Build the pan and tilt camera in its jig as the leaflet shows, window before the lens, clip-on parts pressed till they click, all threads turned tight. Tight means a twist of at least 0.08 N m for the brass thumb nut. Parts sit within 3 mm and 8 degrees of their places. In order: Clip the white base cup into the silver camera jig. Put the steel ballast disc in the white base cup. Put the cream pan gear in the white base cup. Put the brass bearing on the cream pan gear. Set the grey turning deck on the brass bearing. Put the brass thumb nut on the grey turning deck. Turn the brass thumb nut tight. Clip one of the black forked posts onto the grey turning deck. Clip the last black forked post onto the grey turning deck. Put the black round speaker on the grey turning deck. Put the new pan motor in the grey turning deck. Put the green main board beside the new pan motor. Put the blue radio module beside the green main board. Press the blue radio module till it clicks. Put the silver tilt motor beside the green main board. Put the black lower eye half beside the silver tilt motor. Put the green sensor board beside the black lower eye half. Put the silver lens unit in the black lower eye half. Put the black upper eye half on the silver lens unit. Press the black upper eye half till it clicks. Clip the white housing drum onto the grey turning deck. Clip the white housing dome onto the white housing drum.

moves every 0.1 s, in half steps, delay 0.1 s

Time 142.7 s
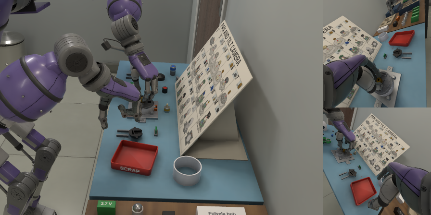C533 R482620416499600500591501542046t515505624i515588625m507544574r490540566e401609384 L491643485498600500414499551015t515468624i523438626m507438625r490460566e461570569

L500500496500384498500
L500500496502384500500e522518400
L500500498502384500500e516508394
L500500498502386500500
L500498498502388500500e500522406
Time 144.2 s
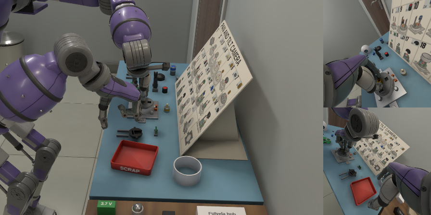C533 R482620416499600500591501542046t515505624i515588625m507544574r490540566e401609384 L492643484501600499500499400014t515468624i523438626m506438625r490460566e463575523

L500510500502516502500t500496500i500506499m500504500e500496498
L498504500500534500500t499500500i500502499m500501500e504486512
L498500500498566500500t500494498i499503499m500502499
L500500500500594500500t500489496i499506498m499504498r500500497e508462550
L498500500500606500500t501486495i499508497m499506497
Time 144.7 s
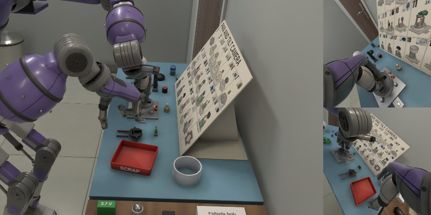C533 R482620415499600500591501542046t515505624i515588625m507544574r490540566e401609384 L492644484500600500467500406008t516465624i524442626m506441625r490460565e464573526

L498498502500608500500r500500497
L500498504500608500500m500506498r500500497e504464576
L500498504500612500500t499488496i498507498
L500498504500608500500r500500497e494468586
L500498504500608500500
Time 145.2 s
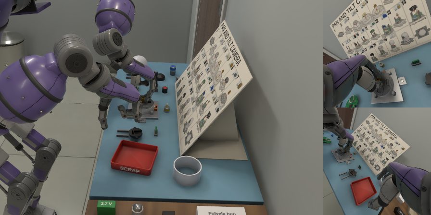C533 R482620415499600500591501542046t515505624i515588625m507544574r490540566e401610384 L491645484500600500403500475006t517463624i524443625m506442625r490460560e465564543

L502500504500610500500r500499497e484478592
Re498498500 L502500504500610500500
L502500504500608502500
L502500504500602502500r500499499
L502500504498578502500e488454498
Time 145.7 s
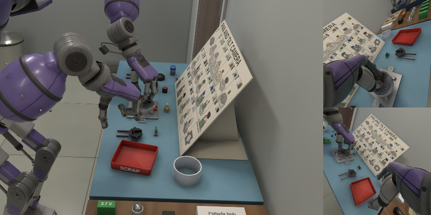C533 R482620415499600500591501542046t515505624i515588625m507544574r490540566e401609384 L491645484500600501425499566005t516463624i524443626m506442625r490459557e461557562

L502500502498548502500
L502500502498532502500t499489496i498508497m500507496r500499499
L504500502500526500500e496466462
L506498500500524498500e502508504
L504498500500526500500e508552544
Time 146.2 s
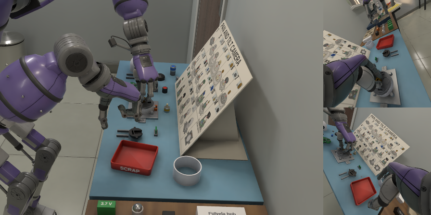C533 R482620415499600500591501542046t515505624i515588625m507544574r490540566e401609384 L491645484500600500458500591005t515463624i524443626m506441625r490457556e459546557

L504500500500528500500
L504500500500534500500e506588554
L504498500500552500500e504612548
L504498502500568500500m500505498e502622530
L506498502500580500500
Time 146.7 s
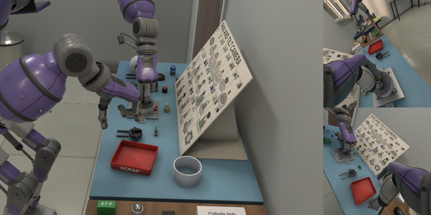C533 R482620416499600500591501542046t515505624i515588625m507544574r490540566e401609384 L492645484500600501492499600006t516464624i524444625m506442624r490457556e461565568

L506500502500592500500
L504500500500606500500
L504500498500610500500e520524394
L504500498500610500500
L504498496502610500500
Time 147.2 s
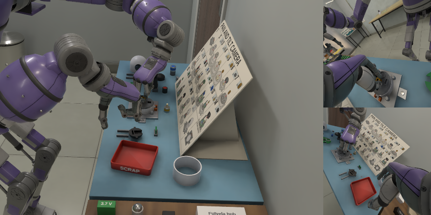C533 R482620416499600499591501542046t515505624i515588625m507544574r490540566e401609384 L492645485500600499571500570006t516463624i524443626m506441625r490457556e464582555

L502498496502594500500
L500498498502552500500
L500498498
L500498498504504498500
hold
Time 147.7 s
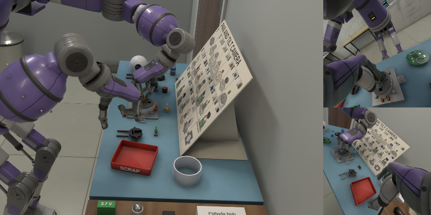C533 R482620416499600500591501542046t515505624i515588625m507544574r490540566e401609384 L492645484499600499597501525006t516463624i524444625m506442625r490457556e465584534

hold
L502492498t499493498i499505498m500504498
L502488498500492500500t500499500i500501500m500501500e500486508
L500490498500454498500t500501500i500499500m500499500e506486556
L500496502500412498500t500502500i499499500m500498500e504490610
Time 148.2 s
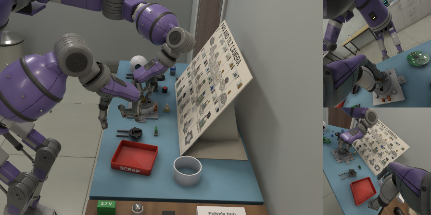C533 R482620415499600500591501542046t515505624i515588625m507544574r490540566e401609384 L492643484500600500596500529007t515464624i525442626m506442625r490457556e465583534

L500500504498386500500t500503500i499499499m500497500
L500500502498380500500e486488632
L498500502498380500500t500501500
L498500502498386500500e478452592
L498500502496402500500
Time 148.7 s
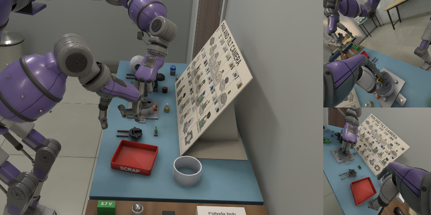C533 R482620415499600500591501542046t515505624i515588625m507544574r490540566e401609384 L492643484500600502529498596012t515466624i524440625m506439625r490457556e463579562

L500500500496424500500e488436530
L498500500498436500500
L498500500500440500500
L496500500500442500500e496452492
L496500500500446500500e498494504
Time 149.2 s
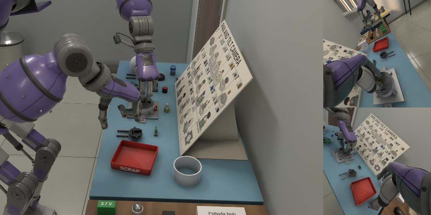C533 R482620415499600500591501542046t515505624i515588625m507544574r490540566e401609384 L492643484500600501466499594012t515466624i524440625m506439625r490457556e460562569

Re500500500 L500500498498446500500e500532514
Re500504500 L502502498498442500500i500498500r500501502e502554516
L502500500500422500500e506558500
L500498500500398500500r500501503
L500498496500384498500t500501500r500501504e522530434
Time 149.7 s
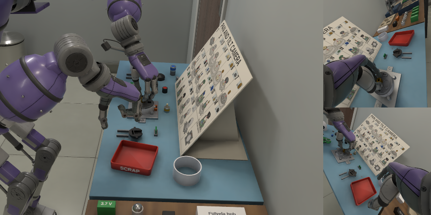C533 R482620416499600500591501542046t515505624i515588625m507544574r490540566e401609384 L491643485499600501420499560013t515466624i524439625m506439625r490458557e460569571

L500500494500380498500r500501506
L502500496500382498500r500501505e520520398
L500500498502388500500t500501500r500500504e514508398
L498500498502426500500m501499500
L498500498502470500500r500500502
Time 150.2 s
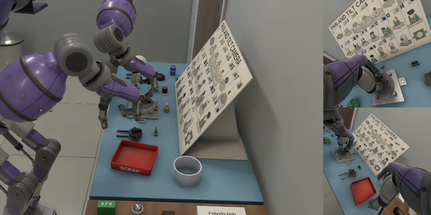C533 R482620415499600500591501542046t515505624i515588625m507544574r490540566e401609384 L492643484500600499408500461014t515468624i524438625m506439625r490459565e466575547

hold
hold
L498506502502500500500t500499500i500502500m500501500
L498512502504502500500t500497500i500504500m500504500
L498510502502516500500i500504500
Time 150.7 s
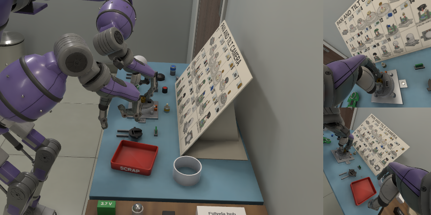C533 R482620415499600500591501542046t515505624i515588625m507544574r490540566e401609384 L491644484500600500409500459012t515467624i524440625m507439625r490460566e466576546

L500504500500534500500t500497500i500499500m500504500e498490526
L500500502500566500500t500499500i500499500m500499500
L498500502500594500500t500497499i499503499m500501499r500500499e490474580
L498500502500608502500t501492497i499506498m499504498r500500497
L500500502500612502500t501488496i499508498m499507498e478480588
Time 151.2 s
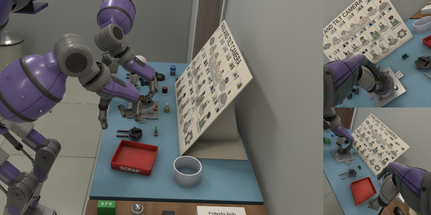C533 R482620416499600500591501542046t515505624i515588625m507544574r490540566e401610384 L491645484500600501402500519008t516464624i524441625m506441625r490460565e464572561

L500500502500614500500r500500497
L498500504500610500500m500505498r500500497e482460546
L500500502498590502500t500489497i498508498r500500497e492450516
L500500502498566502500t500490497i498509497r500500497
L500498500498556500500t500491497r500500497
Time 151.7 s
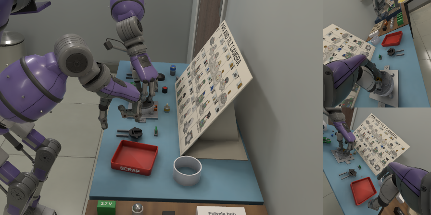C533 R482620415499600500591501542046t515505624i515588625m507544574r490540566e401609384 L492645485501600501450500587006t515463623i524442626m506442625r490460560e460563570

L502500500500552500500e500522508
L502500500500556502500i498508497m500506497r500499498e500562518
L502500502500564502500e500590514
L500500500500566500500e500588500
L500500500500578500500t501489496r500499499e504580476
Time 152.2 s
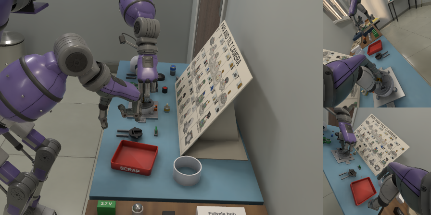C533 R482620415499600500591501542046t515505624i515588625m507544574r490540566e401609384 L492645485500600500494500600006t515463624i524442625m506442625r490459557e460573571

L502500502500594500500
L502500500500606500500
L500500500500496500500e500498502
hold
Lt502488496i499506498m500503499r499499499
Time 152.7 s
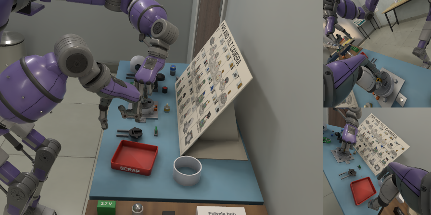C533 R482620416499600500591501542046t515505624i515588625m507544574r490540566e401609384 L492645485500600500530500595006t514463623i524442625m506442625r490458556e462584566

hold
hold
L498494502t502491497
L498490502500494500500t501496499i499503499m500502499
L500490500502464500500t500501500i500499500m500500499
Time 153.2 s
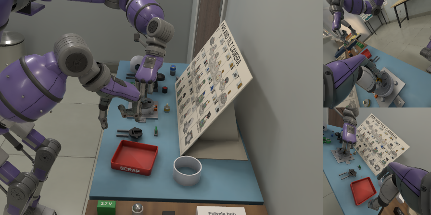C533 R482620415499600500591501542046t515505624i515588625m507544574r490540566e401609384 L492644485500600500529500596006t514463623i524443625m506442625r489457555e461584566

L500492500502432498500m500500499e488460542
L498494502500420498500t500502500i500498500m500499500e490444538
L498500502498424500500
L498502500498428500500t500501500m500499500e494468516
L496500500500428500500e494506514
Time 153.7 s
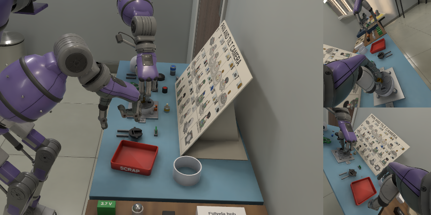C533 R482620415499600500591501542046t515505624i515588625m507544574r490540566e401609384 L492643485500600501467499594011t514466623i525440626m506440625r489457555e459573574

L496500498500422500500e496536508
L500500498500412500500
L502500498498404500500
L502500498500396498500e518524448
L500500498500390498500
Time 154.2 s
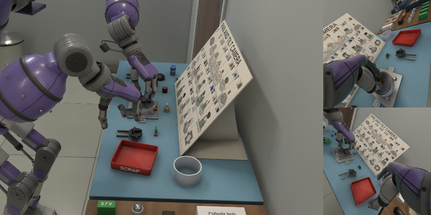C533 R482620416499600500591501542046t515505624i515588625m507544574r490540566e401609384 L491643485499600500414499551011t514465623i525440625m506439625r489457555e460580572

L500500496500390500500e522520412
L500500498500390500500t500501501i500499500m500499501r501502504
L500500498502392500500t501502501i499499500r501503506e514514398
L498502498504390502500m500499500r500502508e510492394
L498502498504390502500r500501506e506462396
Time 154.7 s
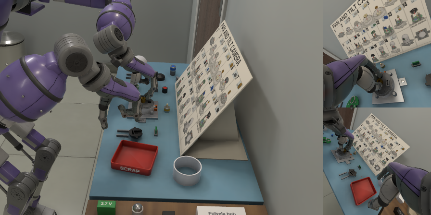C533 R482620416499600500591501542046t515505624i515588625m507544574r490540566e401609384 L492643484499600499414499449013t515467624i524439625m506439625r490460562e465585546

L500500498502392500500t500501500i500499500r500500504e500448402
L500500500502396500500t500501500e494458414
L500496500502428500500r500500501e494474442
hold
hold
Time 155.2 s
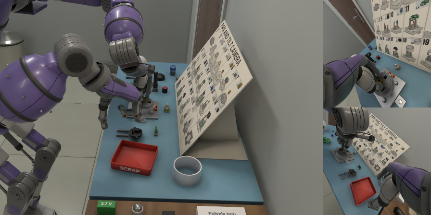C533 R482620415499600500591501542046t515505624i515588625m507544574r490540566e401609384 L492643484500600500467500406015t515468624i524438625m506438625r490460566e465576529

hold
L500506498t500498500i500502500m500501500
L502510498500502500500t500495500i500505500m500504500
L500508498500516500500i500505500
L500502500500534500500t500496500i500506500m500504500
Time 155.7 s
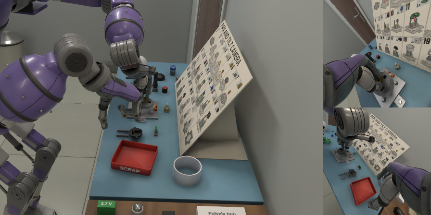C533 R482620415499600500591501542046t515505624i515588625m507544574r490540566e401609384 L492644484500600500463500407009t515465624i524441626m506441625r490460566e465577529

L500500500500568500500i500502499m500501499
L500502500500596500500t501491497i499505498m500504498r500500499e506464562
L498502502500610502500t502483494i498507497m500507497r500500497
L498500502500614502500t502482493i498508497m500508497
L500500502500614500500t502482493i498509497m499509497r500500497e496474594
